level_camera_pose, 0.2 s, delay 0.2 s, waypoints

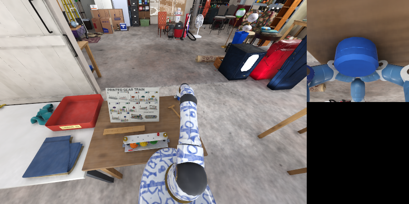R 275 769 801, 5 87 49, -82 -25 51, 6, tips 0 -11 132, 10 5 133, -9 5 133. Base. Camera 777, 0 73 68, 100 0 0
R569692450505587549418475551006t500500500i500500500m500500500 B500500500

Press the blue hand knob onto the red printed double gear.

R569692448505587549418475551007t500499501m499500500 B500499500
